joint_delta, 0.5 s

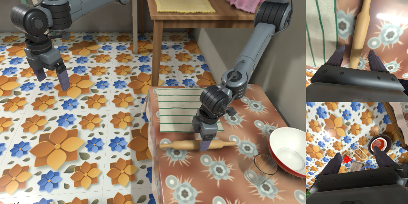R joints 18 2 6 78 4 -96 -10, 531 -309 243, 0 0 -100, 0 100 0, 94. L joints 1 8 -14 69 -21 -67 -27, 387 200 56, 0 0 -100, 87 49 0, 70. Torso joints 373. Base. Camera 890 206 698, -66 -27 -70, -42 91 4

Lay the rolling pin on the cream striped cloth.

L535497468404530563490460 B500500500
